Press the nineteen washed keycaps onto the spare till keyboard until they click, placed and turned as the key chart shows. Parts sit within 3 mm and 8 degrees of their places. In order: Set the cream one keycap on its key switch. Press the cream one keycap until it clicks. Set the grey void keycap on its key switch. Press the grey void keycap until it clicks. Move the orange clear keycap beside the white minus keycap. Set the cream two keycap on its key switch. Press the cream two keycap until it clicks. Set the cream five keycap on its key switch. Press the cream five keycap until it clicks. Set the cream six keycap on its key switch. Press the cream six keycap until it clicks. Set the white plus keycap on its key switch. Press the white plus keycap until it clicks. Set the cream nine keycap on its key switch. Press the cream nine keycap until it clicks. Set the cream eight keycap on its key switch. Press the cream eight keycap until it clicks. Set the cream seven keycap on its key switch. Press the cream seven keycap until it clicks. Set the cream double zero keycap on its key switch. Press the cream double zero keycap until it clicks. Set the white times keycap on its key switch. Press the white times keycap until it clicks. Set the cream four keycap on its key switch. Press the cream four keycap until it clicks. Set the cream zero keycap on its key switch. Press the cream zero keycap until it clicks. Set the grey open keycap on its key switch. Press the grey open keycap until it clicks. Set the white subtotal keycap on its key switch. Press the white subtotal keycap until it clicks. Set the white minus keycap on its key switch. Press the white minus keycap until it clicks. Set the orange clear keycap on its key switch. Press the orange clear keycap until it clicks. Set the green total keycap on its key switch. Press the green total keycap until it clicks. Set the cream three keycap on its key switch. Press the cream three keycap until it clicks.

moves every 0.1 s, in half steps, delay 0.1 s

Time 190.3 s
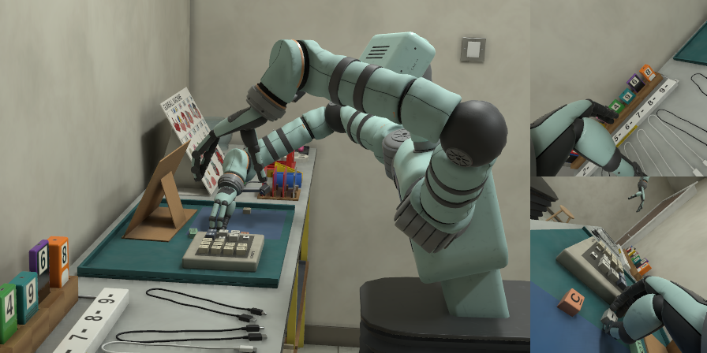C513 R477654758485594468471465411015t513525604i518552605m503552605e552586793 L489581586500600500600500492081t513510603i518411604m503410605e574555547

hold
R503482499
R503464499500498500500
R504444498500496500500t500502500
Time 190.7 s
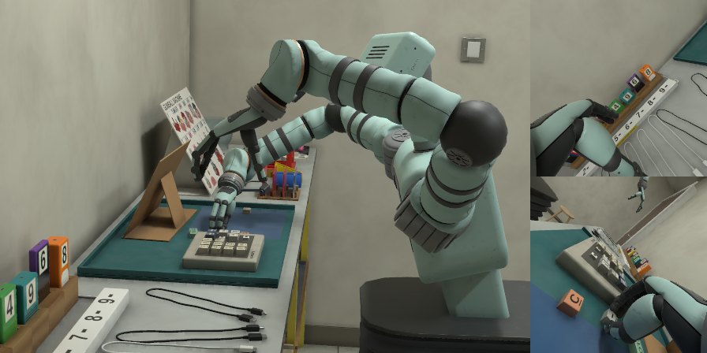C513 R477653758485594468471465411014t513525604i518552605m503552605e552585793 L489581586500600500600500492081t513510603i518411604m503410605e574555547

R508436498500490500500
R521454492500468500500
R534480484500442500500i500499500
R545496477499422497500t500503499e440504472
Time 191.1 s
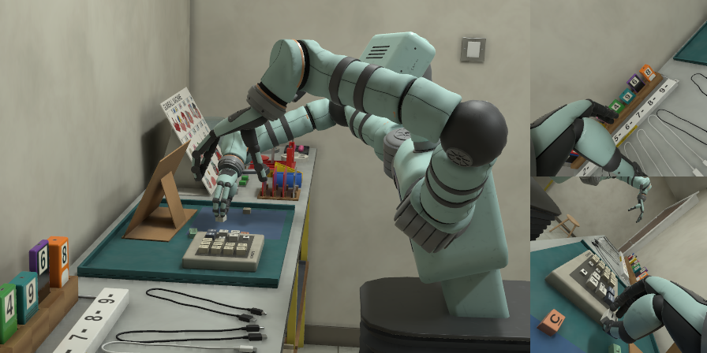C513 R481641756491594467487466407014t513525604i518552605m503552605e551582792 L490581586500600500600500492081t513510603i518411604m503410605e574555547

R552500474499408497500m500497499
R557498470499400497500
R559496466498400496500i500498500
R558496464498400496500
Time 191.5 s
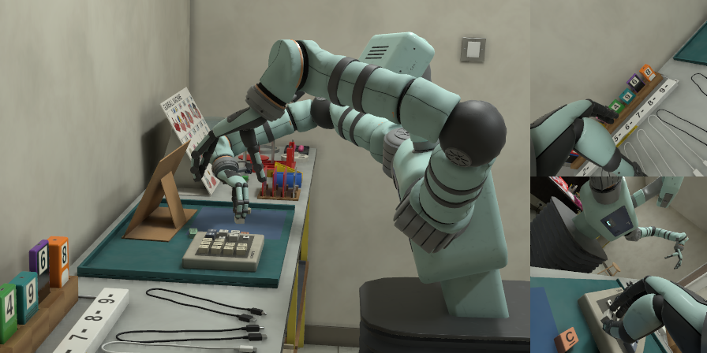C513 R491642752512594467541465416014t513526604i518552605m503552605e541583787 L489581586500600500600500492081t513510603i518411604m503410605e574555547

R556498460499400497500e441484447
R555498454502400497500e446470440
R548498450502400497500e443466429
R523498444500400496500
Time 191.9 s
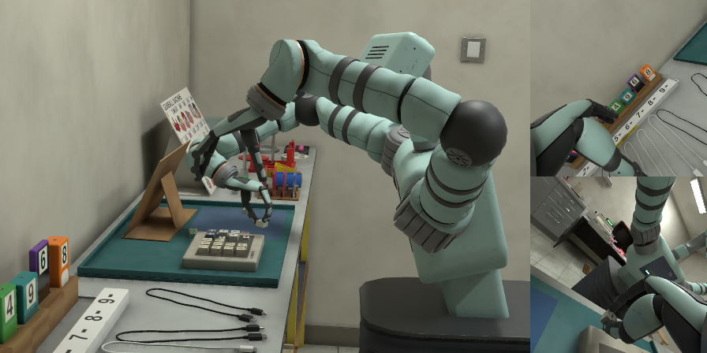C513 R504642744533593485587464466013t513526604i518551605m503552605e530579777 L489581586500600500600500492081t513510603i518411604m503410605e575555547

R496498443502400497500
R468498456501400498500
R450496471501402498500
R441496482503402499500
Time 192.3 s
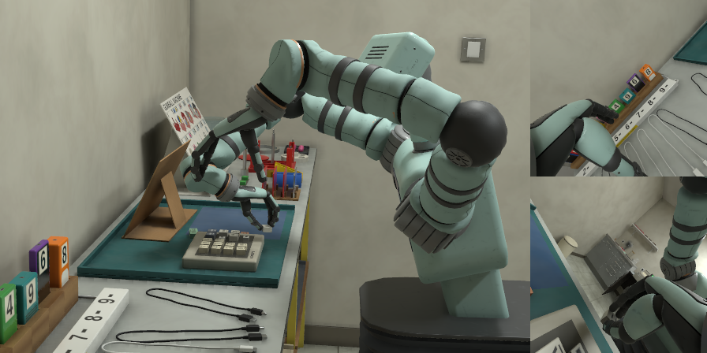C513 R503642734536592513586462535013t513525604i518551605m503552605e517571754 L489581586500600500600500492081t513510603i518411604m503410605e575555547

R439498488502402501500
R442498492502402501500
R444498495502406501500
R453500499499424502500
